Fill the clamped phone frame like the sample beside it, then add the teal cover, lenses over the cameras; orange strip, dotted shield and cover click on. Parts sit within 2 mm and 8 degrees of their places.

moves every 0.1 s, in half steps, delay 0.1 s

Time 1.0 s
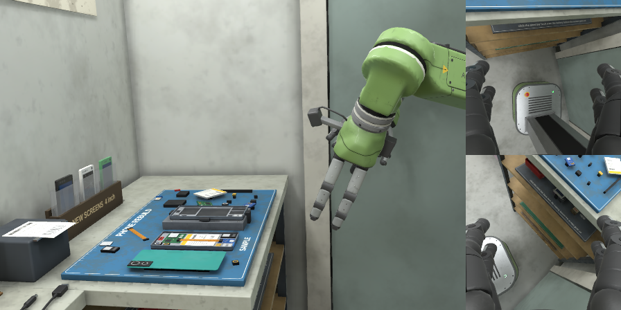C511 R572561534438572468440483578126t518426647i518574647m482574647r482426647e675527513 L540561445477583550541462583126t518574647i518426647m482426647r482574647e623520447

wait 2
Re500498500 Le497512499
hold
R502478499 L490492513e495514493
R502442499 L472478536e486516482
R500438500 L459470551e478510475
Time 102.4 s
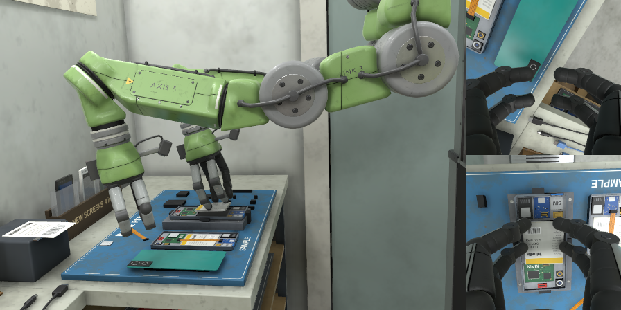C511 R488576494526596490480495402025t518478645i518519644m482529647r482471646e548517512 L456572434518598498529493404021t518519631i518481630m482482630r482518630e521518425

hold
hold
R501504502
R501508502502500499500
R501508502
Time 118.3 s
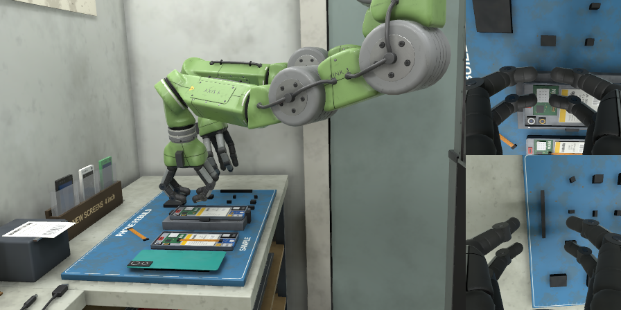C511 R491572554526596490481495402056t518464647i518536646m482536647r482464646e546510531 L471580508504598521598500481014t518515631i518485631m482485630r482515630e529520446

L503494497
L500488496500498500500t500499500
L490490487497490499500i500501500m500501500r500499500
L478496475494480496500
L460498459489466496500
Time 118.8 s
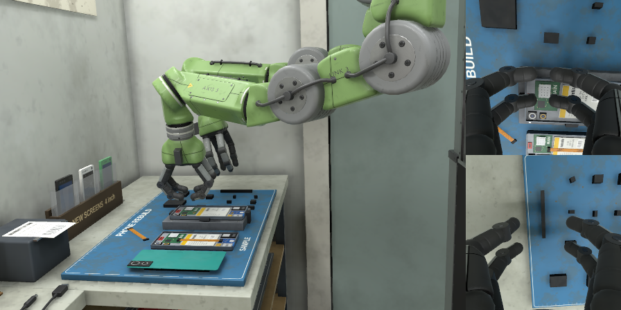C511 R491572554526596490481495402056t518464647i518536646m482536647r482464646e546510531 L470579506503598519599499486012t518514631i518485631m482485630r482515630e529519446

L443502444485452496500
L435516437485446496500
L436530434483446496500
L436532434485444500500
L440530439486446502500
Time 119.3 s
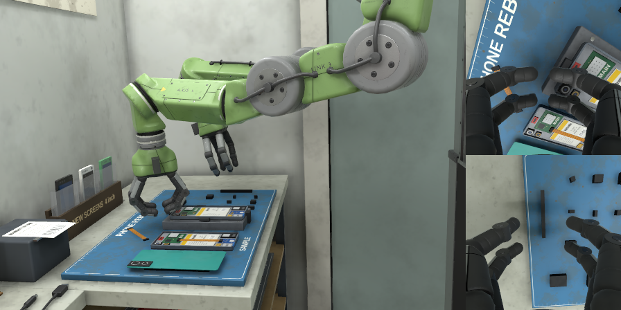C511 R491572554526596490481495402056t518464647i518536646m482536647r482464646e546510531 L454583491502600507595496530012t518514630i518486630m482485630r482514630e520516446

L455524452488460503500
L471516469493474503500
L486508484496486502500
hold
hold
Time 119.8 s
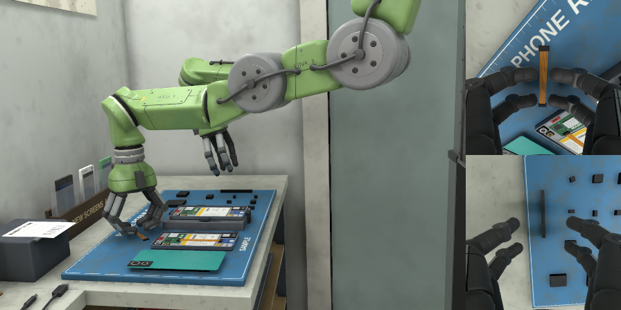C511 R491572554526596490481495402056t518464647i518536646m482536647r482464646e546510531 L445588482501600500583499556012t518514630i518486630m482485630r482514630e512514445

hold
hold
hold
L502502499
L501506497
L501508497
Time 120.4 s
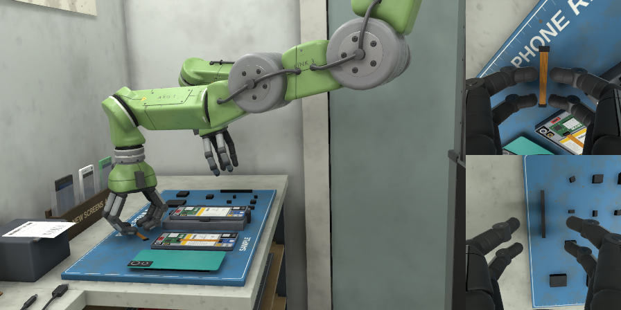C511 R491572554526596490481495402056t518464647i518536646m482536647r482464646e546510531 L445589482500600500583500555012t518514630i518486630m482485630r482514630e512514445

L502508499
L502506499
L503504497
L503502497
hold
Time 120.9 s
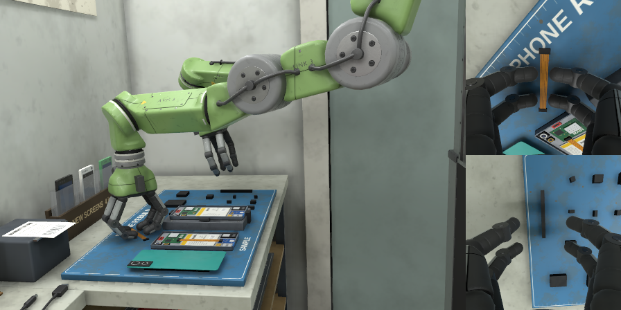C511 R491572554526596490481495402056t518464647i518536646m482536647r482464646e546510531 L445591482500600500583500555012t518514630i518486630m482485630r482514630e512514446

Lt500498500i500503500m500502500r500498500
Lt500496500i500505500m500505500r500496500
Lt500496500i500505500
Lt500496500i500505500m500505500r500496500
Lt500496500i500505500m500505500r500496500
Lt500501500i500501500m500505500r500498500
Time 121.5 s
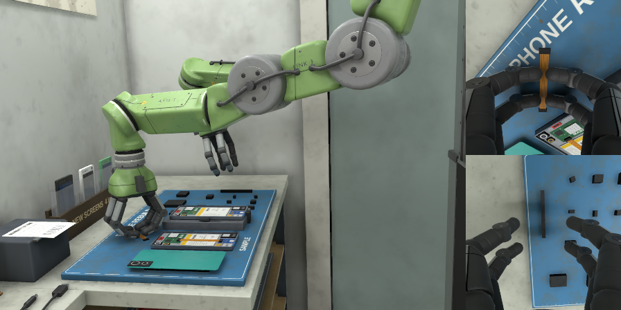C511 R491572554526596490481495402056t518464647i518536646m482536647r482464646e546510531 L445591482500600500583500555002t518509630i518491631m482490630r482510630e512514446

Lt500500498i500503498m500503498r500497498
Lt500498497i500505496m500504496r500495496
Li500504497
L502500499m500504497r500495497
Lt500498499
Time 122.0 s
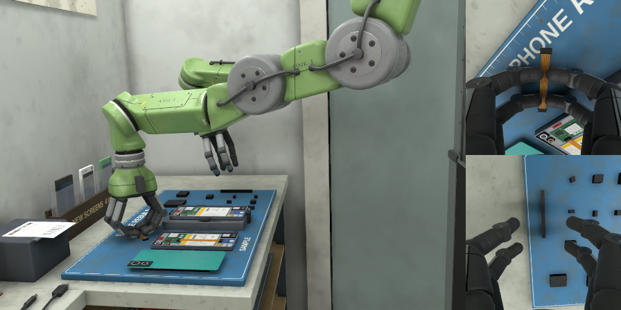C511 R491572554526596490481495402056t518464647i518536646m482536647r482464646e546510531 L445591482500600500583500555001t518510630i518492630m482491630r482510630e512514446

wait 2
L502492499
L504486498e504502500
L519476503498492501500e516506497
L539468509500480500500
L564464518500462500500
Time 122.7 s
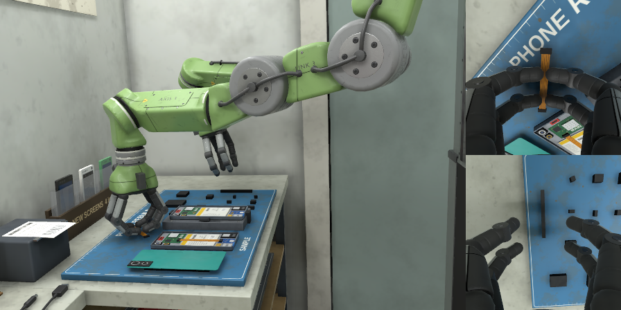C511 R491572554527596490481495402056t518464647i518536646m482536647r482464646e546510531 L446589482500600500582500557001t518510630i518492630m482491630r482510630e514515445

L587470523500448500500
L597482527500442500500
L599494527499442498500
L600498528501442497500
L594500526501444497500
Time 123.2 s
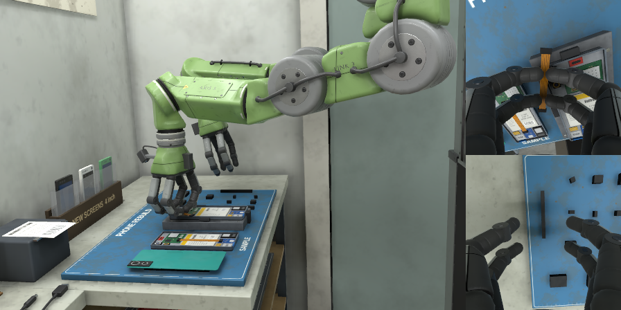C511 R491572554526596490481495402056t518464647i518536646m482536647r482464646e546510531 L467582488499600500549501587001t518510630i518492630m482491630r482510630e530516442

L574502520499456498500
L549502511499472498500
L522500506501486497500
hold
L502498499
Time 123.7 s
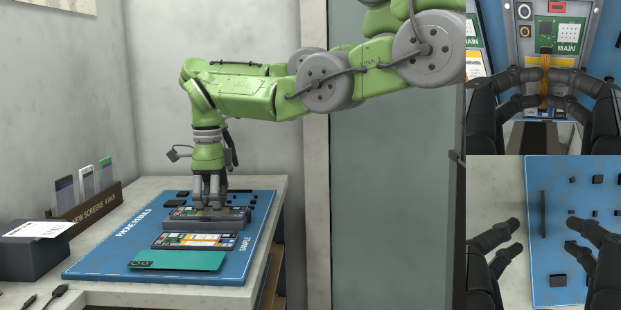C511 R491572554526596490481495402056t518464647i518536646m482536647r482464646e545510531 L484583493500600500518500598001t518510630i518492630m482491630r482510630e540515440

hold
hold
L503504497
L503510497501500502500
L504510498
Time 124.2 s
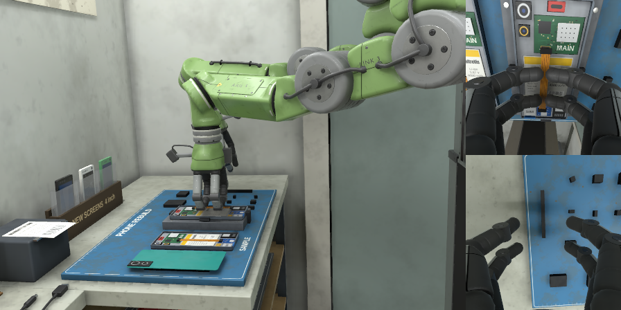C511 R491572554526596490481495402056t518464647i518536646m482536647r482464646e546510531 L484583493501600500517500598001t518510630i518492630m482491630r482510630e539515440

L502506499i500503499m500503498r500496498
L501504497t500499500i500501500m500501500r500499500
Lt500501500i500499500m500499500r500501500
Lt500502500i500498500m500498500r500502500
Lt500503500i500497500m500497500r500503500
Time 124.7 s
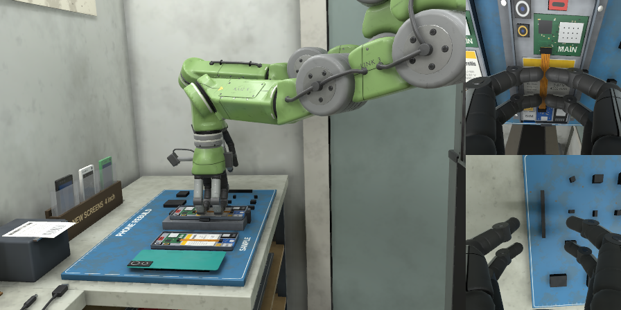C511 R491572554526596490481495402056t518464647i518536646m482536647r482464646e546510531 L484585493500600501517500598001t518510630i518492630m482491630r482510630e540516440

Lt500503500i500496500m500496500r500503500
Lt500503500i500495500m500496500r500503500
hold
L502498499t500502500i500497500
Lm500499500
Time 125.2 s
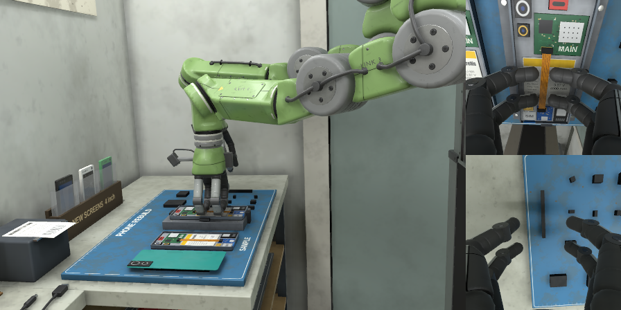C511 R491572554526596490481495402056t518464647i518536646m482536647r482464646e546510531 L484585493500600500517500598011t518514630i518487630m482486630r482514630e540516440

hold
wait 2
L501494497
L501488497t500497500i500503500m500502500r500498500
Lt500495500i500505500m500505500r500496500
L502496499r500496500
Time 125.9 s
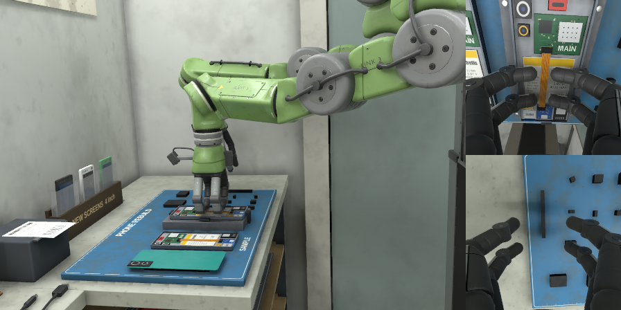C511 R491572554526596490481495402056t518464647i518536646m482536647r482464646e546510531 L484584493500600500517500598014t518515630i518485630m482485630r482514630e540516439

L502502499t500496500i500505500m500505500r500496500
L502504499t500497500i500505500m500505500r500496500
L502508499t500497500i500505500m500505500r500496500
L502510499t500497500i500505500m500505500r500495500
L501512497t500496500i500503500m500503500r500496500
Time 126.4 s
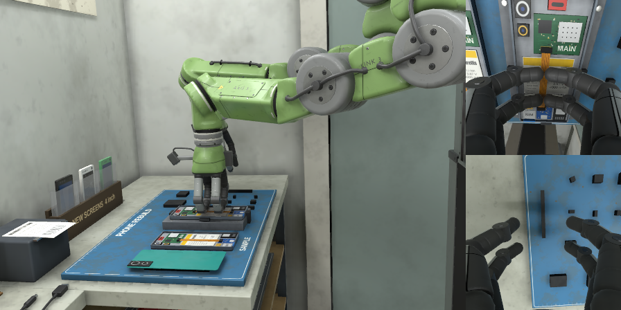C511 R491572554526596490481495402056t518464647i518536646m482536647r482464646e546510531 L484584493500600501517500598000t518508630i518493631m482493630r482508630e540516440

L503518497t500499499i500503498m500503498r500497498
L503524497497498499500t500494496i500511494m500511494r500490494
L503526497t500490493i500518488m500518488r500483489
L503524497499500498500t500488493i500520487m500519488r500481488
L503522497i500519488
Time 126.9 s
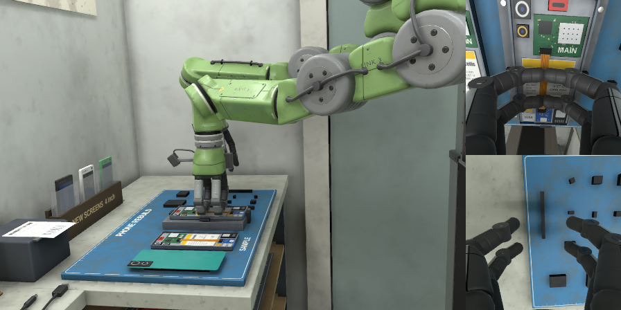C511 R491572554526596490481495402056t518464647i518536646m482536647r482464646e545510531 L484585494499600500517500599000t518506629i518495629m482494629r482506629e539516440

L503512497r500482489
L503502497
L503494497
L503486497
L503480497t500494495i500511492m500512492r500488492
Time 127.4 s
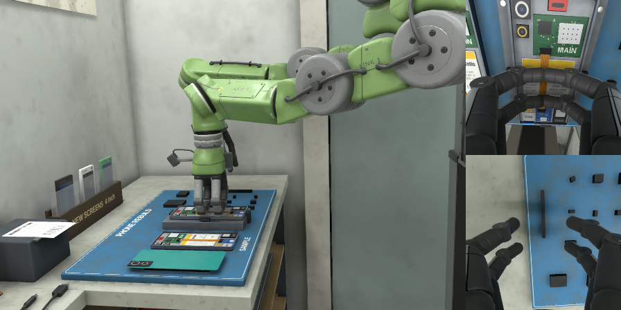C511 R491572555527596490481495402056t518464647i518536646m482536647r482464646e545510531 L484585494500600500517500599000t518506629i518496629m482496629r482506629e540516440

L505480498t500502499i500499498m500499498r500500498
L504488498t500508501i500490501m500491501r500508501
Lt500508502i500489502m500490502r500509502
Lm500492502r500507502
Li500496501
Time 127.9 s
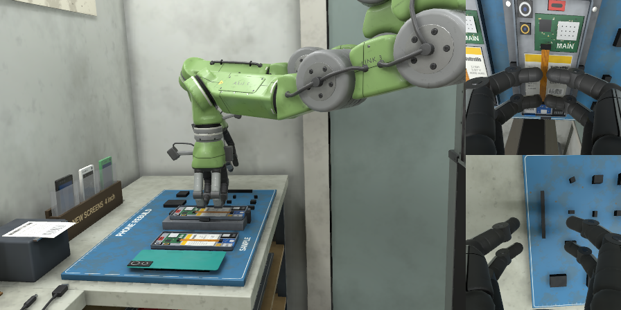C511 R491572554526596490481495402056t518464647i518536646m482536647r482464646e546510531 L484582493500600500517500599003t518511629i518491629m482491629r482509629e540514440

L501498497t500501500
L504490498r500501500
L504480498
L502476499
L501480497
